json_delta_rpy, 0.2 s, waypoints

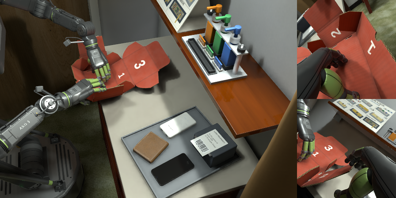R 391 -182 921, 53 29 -80, 71 37 60, 70, tips 15 4 124, 21 89 126, 4 89 125, -12 90 122, -28 91 108. L 432 35 817, 0 0 -100, -23 97 0, 75, tips 15 -2 125, 21 -94 125, 4 -91 125, -12 -95 122, -28 -95 106. Base. Camera 351 -1050 1781, 21 66 -72, 96 -29 1

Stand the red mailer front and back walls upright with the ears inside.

{"right": {"position": {"x": -15.1, "y": 26.7, "z": 2.0}, "rotation": {"roll": 0.3, "pitch": -0.5, "yaw": -4.4}, "grip": 0.47, "thumb": {"thumb_x": 0.0, "thumb_y": 14.3, "thumb_z": 0.0}, "index": {"index_x": 0.0, "index_y": -10.7, "index_z": -1.0}, "middle": {"middle_x": 0.0, "middle_y": -12.7, "middle_z": 0.0}, "ring": {"ring_x": 0.0, "ring_y": -12.7, "ring_z": 0.0}, "little": {"little_x": 0.0, "little_y": -14.0, "little_z": 0.8}}, "left": {"position": {"x": -1.7, "y": 1.7, "z": -6.5}, "rotation": {"roll": 0.2, "pitch": 0.4, "yaw": 0.0}, "grip": 0.82, "thumb": {"thumb_x": 0.0, "thumb_y": 1.9, "thumb_z": -0.1}, "index": {"index_x": 0.0, "index_y": 0.1, "index_z": 0.4}, "middle": {"middle_x": 0.0, "middle_y": -2.2, "middle_z": 0.3}, "ring": {"ring_x": 0.0, "ring_y": -0.2, "ring_z": 0.0}}, "base": {"forward": 0.1, "left": -0.2, "turn_left": 0.0}}
